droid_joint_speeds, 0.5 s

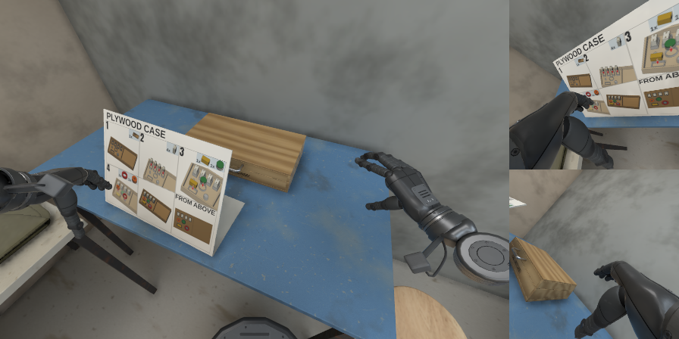R joints 31 96 -57 139 -49 -34 126, 422 -268 188, 70 25 -67, 63 23 74, 96, tips 15 -12 123, 21 104 125, 4 106 126, -13 107 122, -28 105 102. L joints 88 95 -75 139 68 -71 53, 354 348 190, 0 0 -100, -100 -8 0, 96, tips 15 12 123, 21 -106 124, 4 -106 126, -13 -107 122, -28 -104 103. Torso joints 252. Base. Head 0 42. Camera 111 0 561, 69 0 -72, 0 -100 0

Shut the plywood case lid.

done
